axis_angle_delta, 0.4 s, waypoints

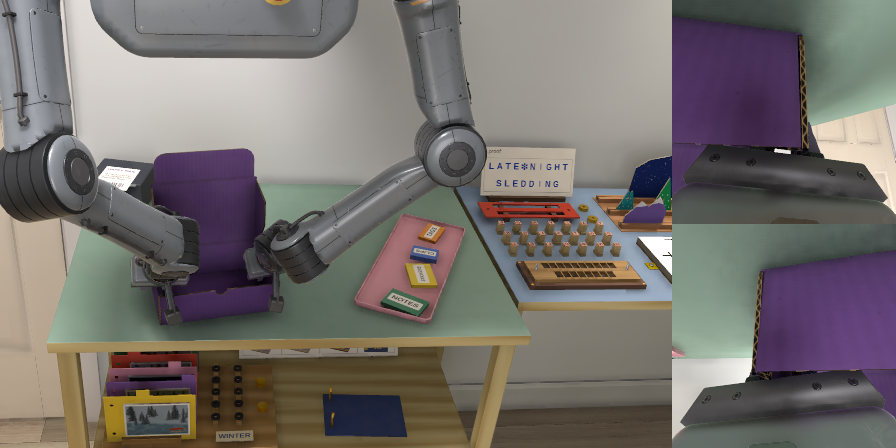R 205 -108 33, 69 -2 -72, -9 99 -11, 20. L 190 106 35, 70 12 -70, -8 99 10, 22. Base. Camera -1019 105 870, 83 -23 -50, -22 -97 8

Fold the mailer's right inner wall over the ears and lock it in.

right position: 0.2 0.0 0.9; rotation: 0.79 -0.61 0.00 3.6; gripper: 2.1
left position: 0.1 -0.1 0.7; rotation: -0.95 -0.31 0.03 2.6
base: 0.0 0.0 0.0
